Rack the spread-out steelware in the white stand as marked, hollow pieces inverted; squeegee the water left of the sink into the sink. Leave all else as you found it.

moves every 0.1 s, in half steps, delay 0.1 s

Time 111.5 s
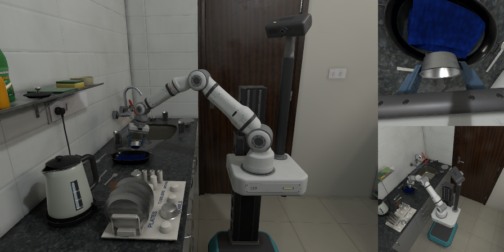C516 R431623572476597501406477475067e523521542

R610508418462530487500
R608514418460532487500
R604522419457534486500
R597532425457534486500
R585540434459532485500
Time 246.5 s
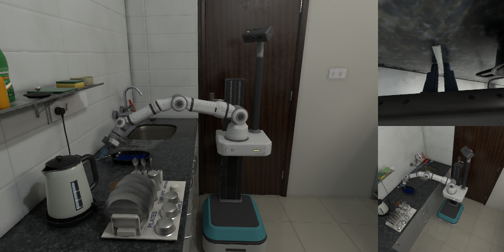C516 R373640571449572452569500428009e489568614

hold
R500490500
R500476500502498500500
R502464500505494503500
R505462497510488506500
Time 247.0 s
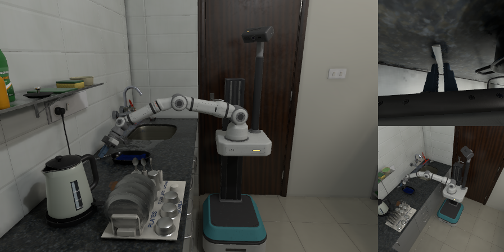C516 R373637571450572452570501428009e490565614

R513466493519476512500
R518470491529466516500
R523472492533460517500
R524472490535458516500
R530474489537456516500
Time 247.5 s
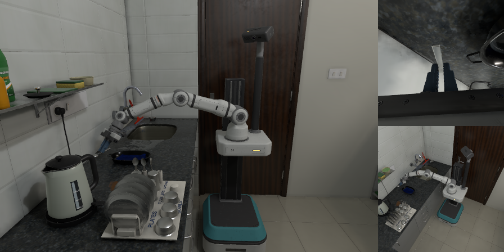C516 R377629570453576456585525453009e493557612

R534472486537454516500
R535472485537452516500
R535474485534452514500
R537476485534454512500
R539476484534454512500
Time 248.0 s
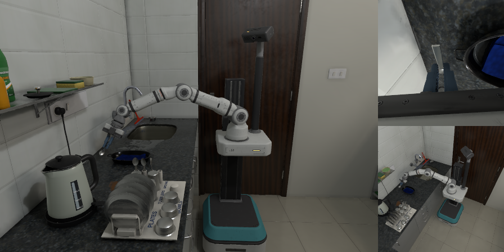C516 R386622566459583463589546504009e498547608

R541478484535452510500
R543480481535450510500
R543482481533450510500
R545482483533450508500
R545482483532452506500
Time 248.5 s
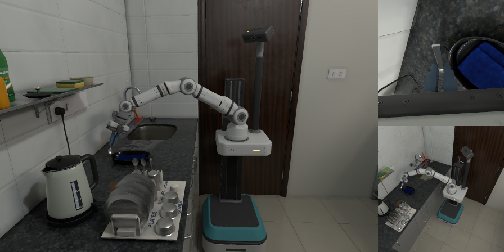C516 R397616561464589473570545556009e505538603

R545484481532450506500
R547488480532450506500
R547488480532450505500
R547490480532450505500
R547490480532448503500
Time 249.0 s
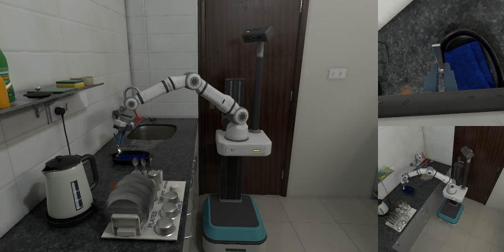C516 R410613556468594485532525591009e512531598

R547492480532448503500
R547494480532450503500
R547498480531450501500
R543498483529452499500
R526500489518470500500
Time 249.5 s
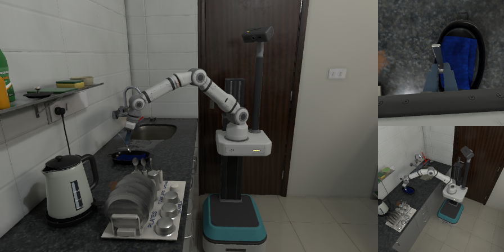C516 R422611551470595498485497599009e519526593

hold
R500498500
hold
hold
hold
